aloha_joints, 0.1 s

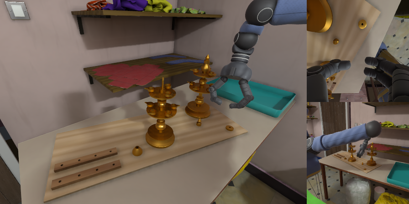R joints 141 67 -137 120 -75 34 -53, 565 -410 162, -15 31 -94, -97 -22 8, 33, tips 0 -29 158, 15 26 158, -15 27 158. Torso joints 571. Camera 282 136 478, 73 -48 -49, -55 -84 2
[2.459, 1.174, -2.390, 2.086, -1.303, 0.602, -0.924, 0.22, 0.000, -0.029, 0.158, 0.015, 0.026, 0.158, -0.015, 0.027, 0.158, 0.571]

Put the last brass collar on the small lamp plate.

[2.403, 1.282, -2.339, 2.084, -1.318, 0.539, -0.822, 0.27, 0.000, -0.033, 0.158, 0.015, 0.032, 0.160, -0.015, 0.031, 0.161, 0.570]
